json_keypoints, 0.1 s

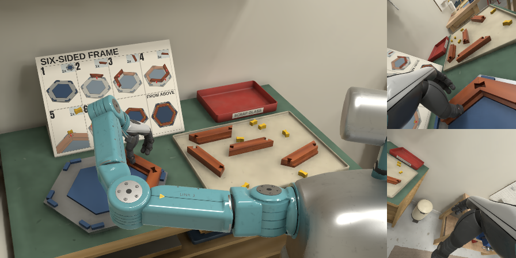R 371 -333 300, 0 0 -100, 100 0 0, 96, tips 15 -12 123, 21 106 124, 4 106 125. L 472 546 50, 1 0 -100, -79 62 -1, 40, tips 15 -19 125, 21 -74 125, 4 -74 125. Base. Camera -648 448 891, 83 -4 -56, -3 -100 3
{"right": {"points": [370.8, -332.7, 419.9, 312.8, -332.8, 299.9, 428.8, -332.7, 299.9], "thumb": [15.0, -12.0, 123.1], "index": [21.2, 105.6, 124.3], "middle": [4.0, 106.3, 125.3]}, "left": {"points": [470.9, 546.2, 169.7, 448.4, 565.0, 49.5, 495.9, 527.7, 49.9], "thumb": [15.0, -18.9, 124.5], "index": [21.2, -74.4, 125.3], "middle": [4.1, -74.4, 125.4]}, "base": [0.0, 0.0, 0.000]}

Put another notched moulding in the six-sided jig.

{"right": {"points": [370.8, -332.9, 419.8, 312.8, -333.0, 299.8, 428.8, -332.9, 299.8]}, "left": {"points": [483.7, 515.9, 184.7, 459.2, 533.3, 64.4, 510.6, 499.1, 64.9], "thumb": [15.2, -18.5, 124.5], "index": [21.1, -75.0, 125.3], "middle": [4.1, -74.6, 125.4]}, "base": [-0.2, 0.1, 0.000]}
